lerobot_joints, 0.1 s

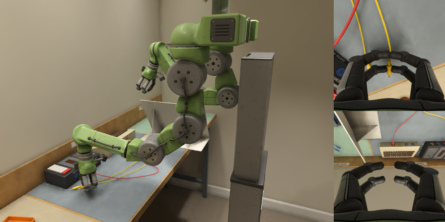R joints 4 -24 96 71 74 -163 -21, 504 -229 355, 42 -3 -91, 1 100 -3, 20, tips 18 -18 131, 18 18 131, -18 18 131, -18 -17 131. L joints 7 -3 42 62 137 124 94, 516 254 27, 2 0 -100, -81 58 -2, 0, tips 18 6 129, 18 -5 129, -18 -10 129, -18 10 129. Torso joints 796. Base. Camera -179 914 660, 41 -86 -31, -91 -42 -2
{"right_j1.pos": 4.4, "right_j2.pos": -24.0, "right_j3.pos": 96.2, "right_j4.pos": 71.0, "right_j5.pos": 74.0, "right_j6.pos": -163.4, "right_j7.pos": -20.6, "right_grip.pos": 16, "right_thumb_x.pos": 18.1, "right_thumb_y.pos": -17.8, "right_thumb_z.pos": 130.8, "right_index_x.pos": 18.4, "right_index_y.pos": 17.8, "right_index_z.pos": 130.7, "right_middle_x.pos": -18.4, "right_middle_y.pos": 17.6, "right_middle_z.pos": 130.7, "right_ring_x.pos": -18.4, "right_ring_y.pos": -17.5, "right_ring_z.pos": 130.7, "left_j1.pos": 7.5, "left_j2.pos": -3.2, "left_j3.pos": 42.4, "left_j4.pos": 61.9, "left_j5.pos": 136.8, "left_j6.pos": 124.1, "left_j7.pos": 93.7, "left_grip.pos": 0, "left_thumb_x.pos": 17.9, "left_thumb_y.pos": 5.8, "left_thumb_z.pos": 129.1, "left_index_x.pos": 18.4, "left_index_y.pos": -5.3, "left_index_z.pos": 129.3, "left_middle_x.pos": -18.4, "left_middle_y.pos": -10.1, "left_middle_z.pos": 128.8, "left_ring_x.pos": -18.4, "left_ring_y.pos": 10.4, "left_ring_z.pos": 128.6, "t1.pos": 796.0, "forward.pos": 0.0, "left.pos": 0.0, "turn_left.pos": 0.0}

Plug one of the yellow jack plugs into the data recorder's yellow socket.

{"right_j1.pos": 4.5, "right_j2.pos": -24.0, "right_j3.pos": 96.1, "right_j4.pos": 71.1, "right_j5.pos": 74.0, "right_j6.pos": -163.4, "right_j7.pos": -20.6, "right_grip.pos": 15, "right_thumb_x.pos": 18.1, "right_thumb_y.pos": -17.9, "right_thumb_z.pos": 130.8, "right_index_x.pos": 18.4, "right_index_y.pos": 17.3, "right_index_z.pos": 130.6, "right_middle_x.pos": -18.4, "right_middle_y.pos": 16.8, "right_middle_z.pos": 130.5, "right_ring_x.pos": -18.4, "right_ring_y.pos": -16.8, "right_ring_z.pos": 130.6, "left_j1.pos": 5.4, "left_j2.pos": -12.3, "left_j3.pos": 51.6, "left_j4.pos": 68.3, "left_j5.pos": 132.6, "left_j6.pos": 131.7, "left_j7.pos": 82.2, "left_grip.pos": 0, "left_thumb_x.pos": 18.7, "left_thumb_y.pos": -12.1, "left_thumb_z.pos": 114.4, "left_index_x.pos": 18.4, "left_index_y.pos": 22.0, "left_index_z.pos": 105.5, "left_middle_x.pos": -18.4, "left_middle_y.pos": 16.7, "left_middle_z.pos": 108.9, "left_ring_x.pos": -18.4, "left_ring_y.pos": -16.6, "left_ring_z.pos": 108.6, "t1.pos": 796.1, "forward.pos": 0.1, "left.pos": 0.0, "turn_left.pos": 0.0}
